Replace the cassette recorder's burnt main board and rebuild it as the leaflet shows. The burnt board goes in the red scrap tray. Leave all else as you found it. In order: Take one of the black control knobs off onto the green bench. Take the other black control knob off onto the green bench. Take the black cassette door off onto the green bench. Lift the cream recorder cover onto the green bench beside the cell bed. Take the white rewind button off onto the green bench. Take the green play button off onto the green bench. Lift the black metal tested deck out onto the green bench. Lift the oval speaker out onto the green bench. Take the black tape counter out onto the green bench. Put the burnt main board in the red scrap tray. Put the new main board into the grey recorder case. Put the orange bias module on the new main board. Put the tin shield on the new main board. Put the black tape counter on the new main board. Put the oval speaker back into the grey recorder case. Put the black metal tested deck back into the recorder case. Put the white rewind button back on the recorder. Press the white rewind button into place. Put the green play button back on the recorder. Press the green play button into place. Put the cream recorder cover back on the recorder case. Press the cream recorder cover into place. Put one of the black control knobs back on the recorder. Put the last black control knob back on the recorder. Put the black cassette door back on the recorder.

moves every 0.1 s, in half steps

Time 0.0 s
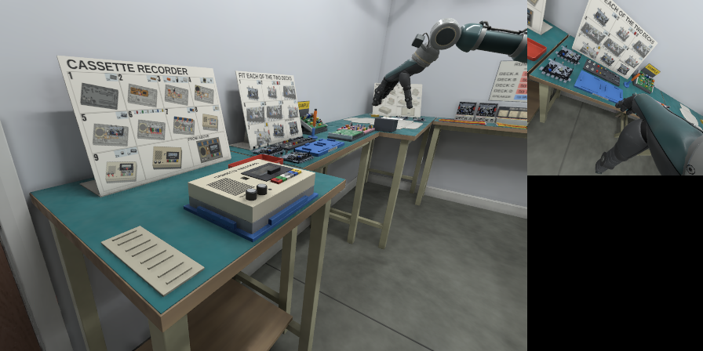C520 R612513468500600500442500581096t515488623i521606624m504606625r487607622l472604602e701478413

R499498498
B500504502
B499514507
B497527515
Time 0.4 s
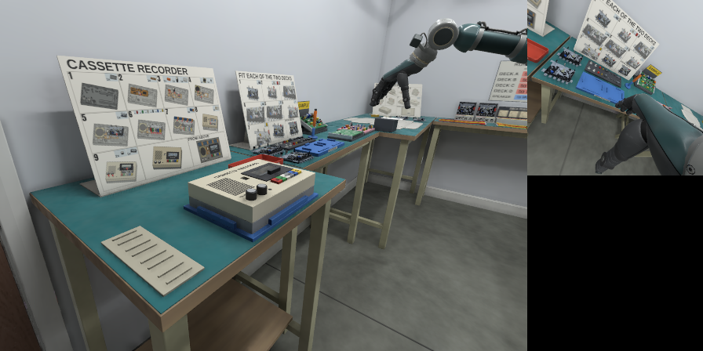C520 R608514466500600500441500580096t515488623i521606624m504606625r487607622l472604602e699478412

B495541522
R494496492 B494552528
B493559531
B493562533
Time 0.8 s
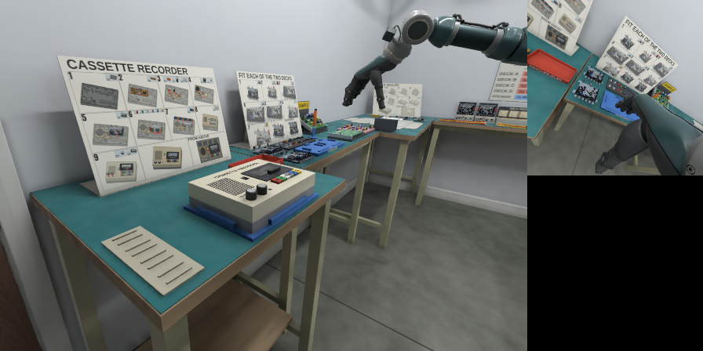C520 R578513448500600500434500575096t515488623i521606624m504606625r487607622l472604602e675478404

B493562533
B493558532
B494552528
B495543523
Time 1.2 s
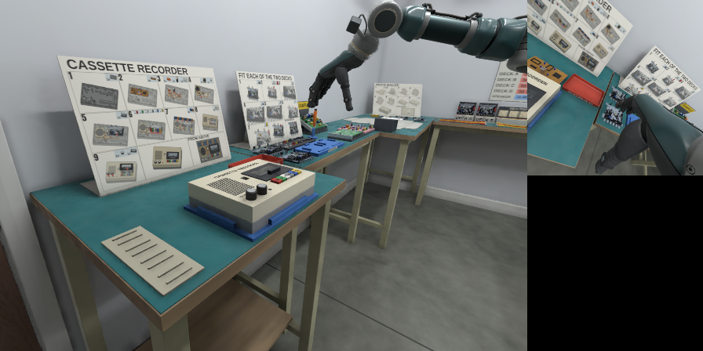C520 R551513428501600500428500569096t515488623i521606624m504606625r487607622l472604602e648478391

B496532517
R502500499 B498518510
hold
hold
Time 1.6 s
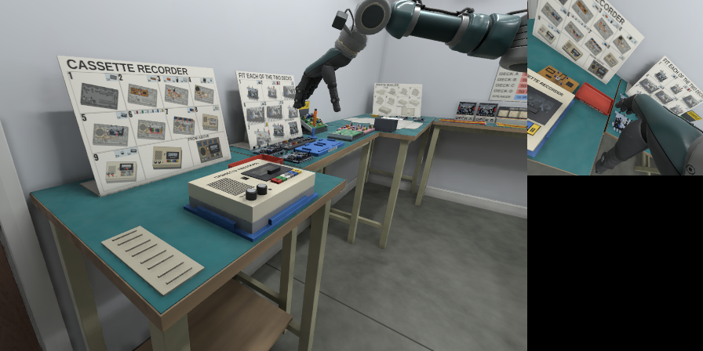C520 R540513420501600500426500567096t515488623i521606624m504606625r487607622l472604602e639478385

hold
hold
hold
hold
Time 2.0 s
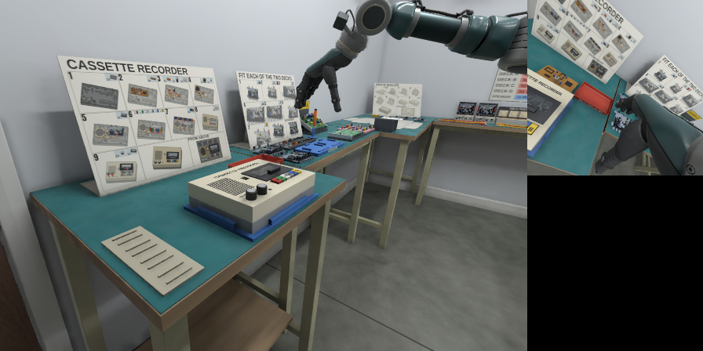C520 R540513420500600500426500567096t515488623i521606624m504606625r487607622l472604602e639478386

hold
hold
hold
hold
Ri501500500m501500500r500484501l500495502
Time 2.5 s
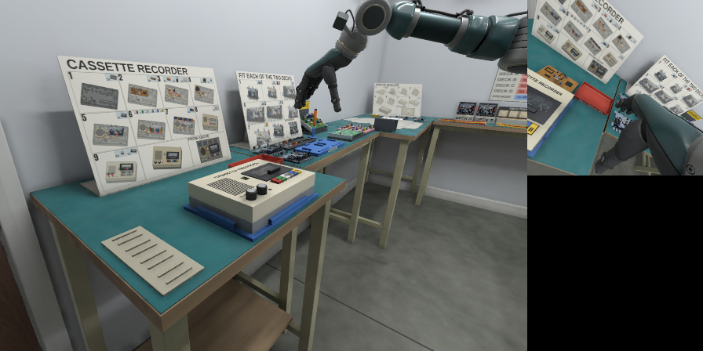C520 R540513420500600500426500567096t515488623i521606624m504606625r487607622l472604602e639478386

Ri502500500r500456492l502471507
Ri502500500m502500500r502439465l506443491
Rr503454448l507443463
Rr502480459l505468453
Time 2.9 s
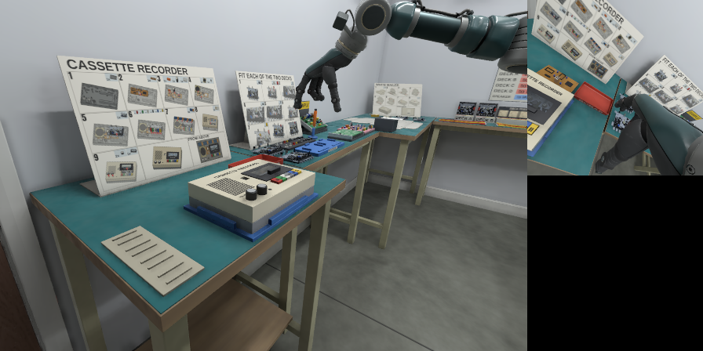C520 R540513420500600500426500567096t515488623i523605624m506606625r489549599l476556602e639478386

Rr501497482l501494468
Rl500501488
R498498496r500500498l500501497
R495500493r500501496
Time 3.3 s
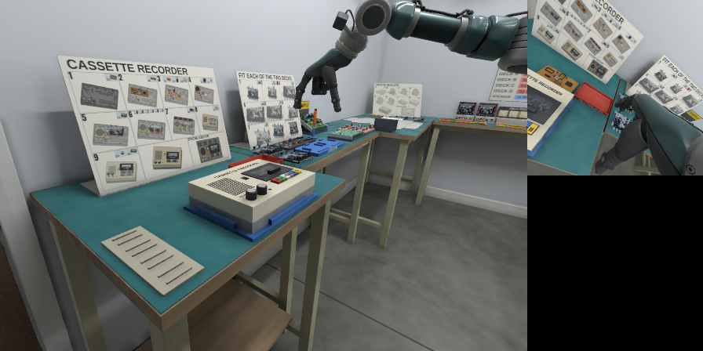C520 R540513420500600500426500567096t515488623i523606624m506606625r490540570l479539560e639478386

R483502481498500501500r500500498
R464508463494498502500r500500498e480504509
R445512443493498503500e467502514
R429512422491498504500e453506518
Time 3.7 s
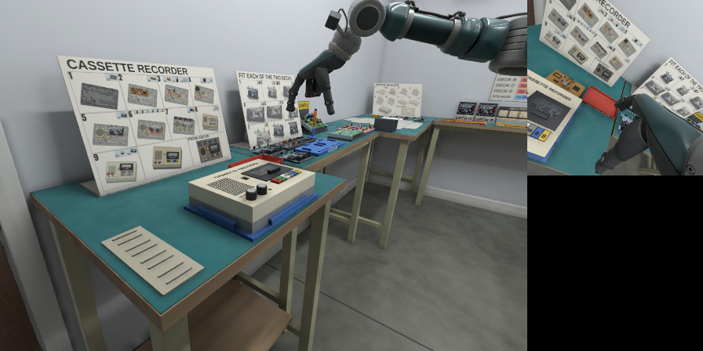C520 R533515413499600497425501566096t515488623i523606624m506606625r490540567l479539560e634479388

R417512403489496505500e435502521
R413510389491494504500e427494523
R417506377494494501500e414488522
R425504371496494500500e410478519
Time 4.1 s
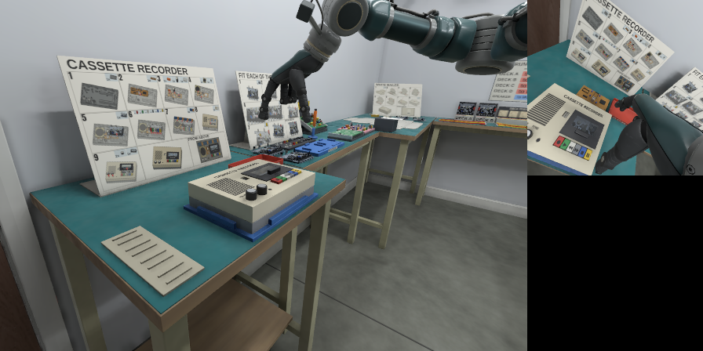C520 R515517391497599490423504563096t515488623i523606624m506606625r490540567l479539560e618478393

R437504375500494500500e410466515
R452504383504496498500e415458510
R467506397506496498500e416450503
R481506415508496499500e430446500
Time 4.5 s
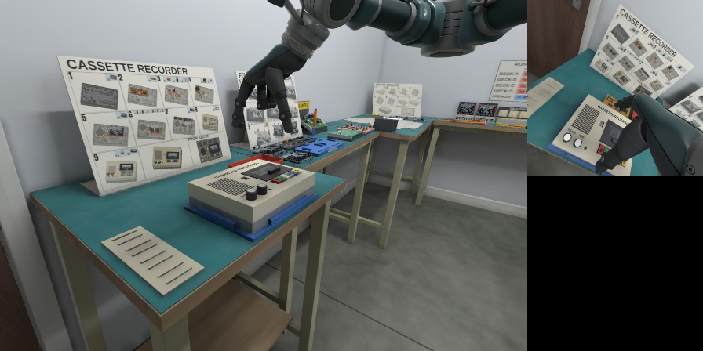C520 R504518366499600492421504561096t515488623i523606624m506606625r490540567l479539560e598470395

R491506434510498498500e441452495
R498504451510500498500e451456493
R500504465508500499500e465464493
R501502478e481478495
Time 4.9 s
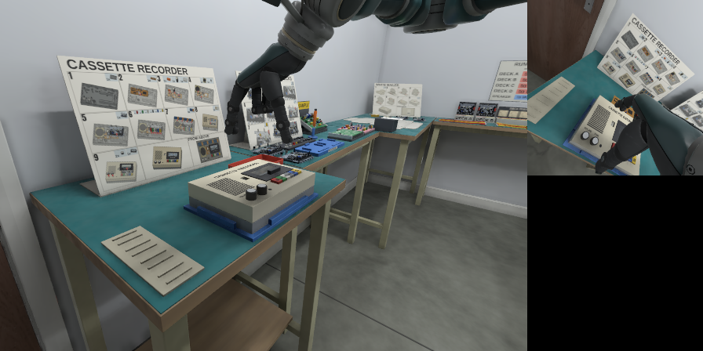C520 R503520356500600499420500560096t515488623i523606624m506606625r490540567l479539560e588460394

R501502491502500499500
R501500497
hold
hold
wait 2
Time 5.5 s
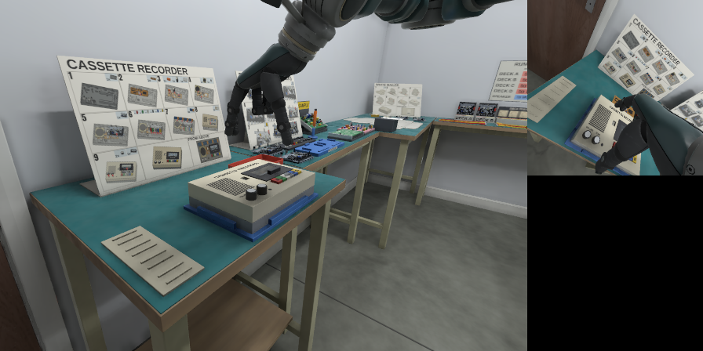C520 R503520355500600500420500560096t515488623i523606624m506606625r490540567l479539560e586459394

hold
R500498496
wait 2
R500500496
hold
R500498496e502502499
Re504504500
Re507508501
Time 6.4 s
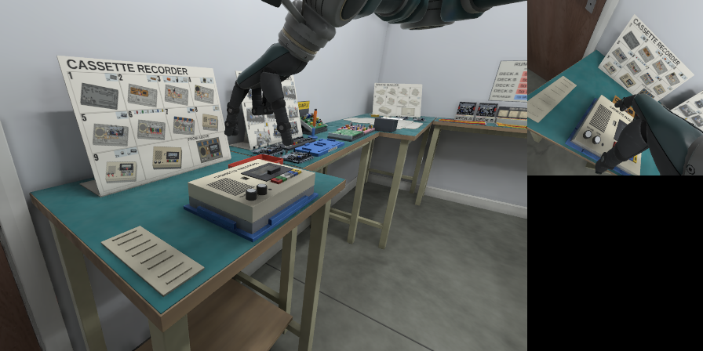C520 R503520355500600500420500560096t515488623i523606624m506606625r490540567l479539560e586459393

Re507512501
Re506516499
Re506516499
Re506518499
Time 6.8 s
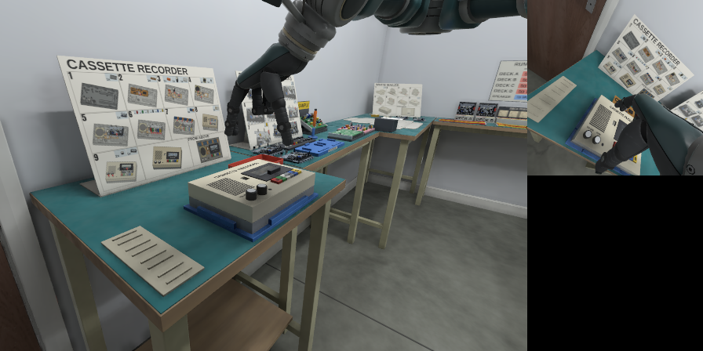C520 R503520355500600500420500560096t515488623i523606624m506606625r490540567l479539560e587462393

Re506520499
Re508520499
Re507522497
Re507524497
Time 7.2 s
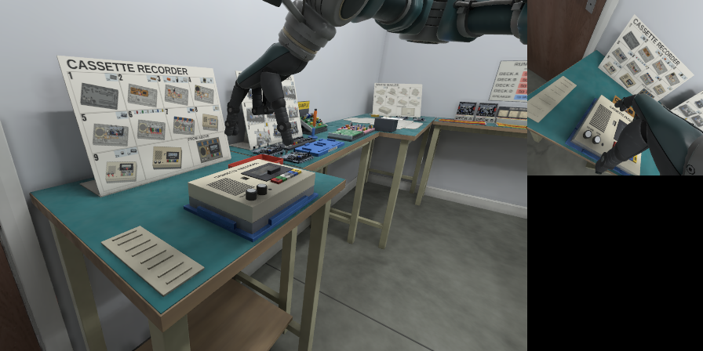C520 R503520355500600500420500560096t515488623i523606624m506606625r490540567l479539560e588466393

Re507524497
Re506520498
Re506518498
Re506516499
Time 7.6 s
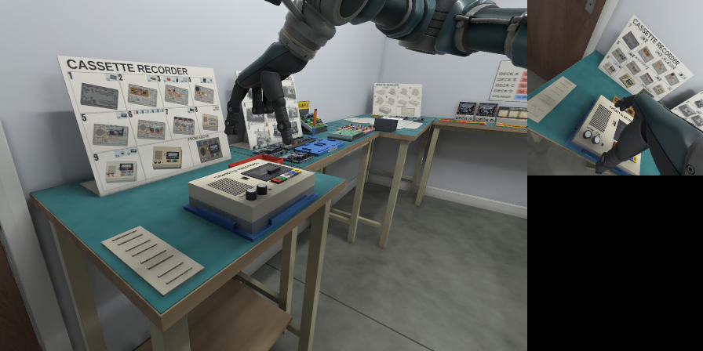C520 R503520355500600500420500561096t515488623i523606624m506606625r490540567l479539560e589471392

Re504516498
R501500497
R501502497e504510500
hold
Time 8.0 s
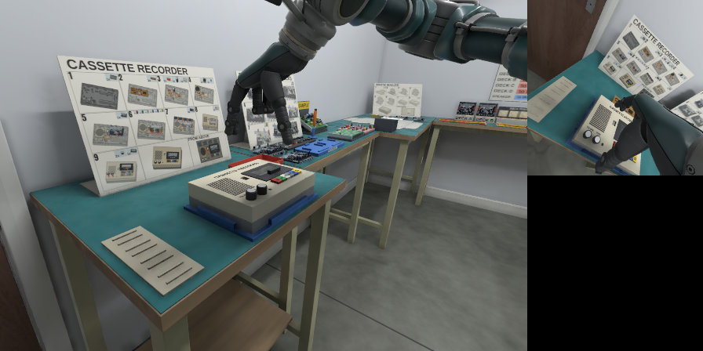C520 R503520355500600500420500560096t515488623i523606624m506606625r490540567l479539560e589473391

hold
hold
hold
R497520493t500501500i500497501m500499500
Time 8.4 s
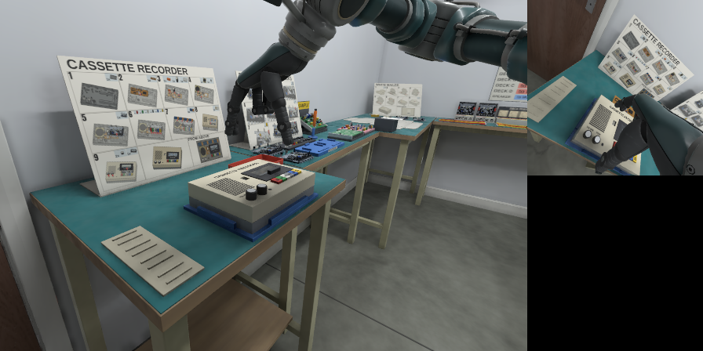C520 R503520355500600500420500560096t515488623i523606624m506606625r490540567l479539560e589473391

R494540487t500506501i500490501m500493500
R495558483t500512501i500486501m500488500
R494566481t500514501i501488500m500488500
R495558483t500511500i501489500m500488500
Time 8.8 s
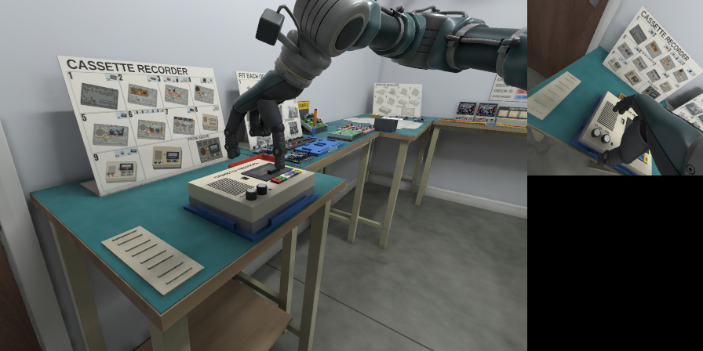C520 R502531352500600500420500560079t515499624i523591626m506595625r490540567l479539560e585479392

R494542487499500498500t500510500i500489500m500488500
R499522492t500512500i500489500m500488500
Rt500513500i500489500m500488500
R501500497t500511500i500488500m500488500
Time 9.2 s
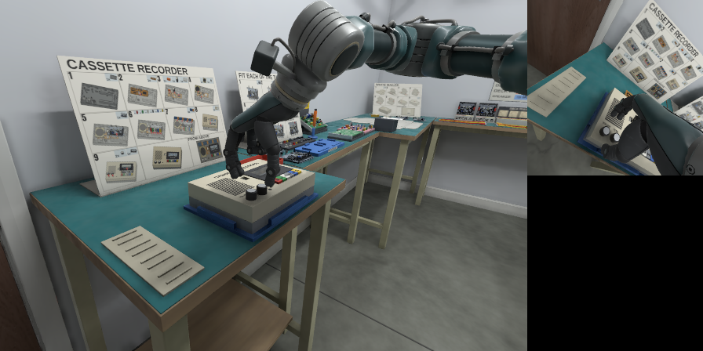C520 R501537351501600500420501560054t515511624i524579626m506582625r490540567l479539560e583482392

Rt500510500i500494500m500488500
Rt500508500i500495500m500495500
Rt500503500m500496500
Ri500499500m500499500
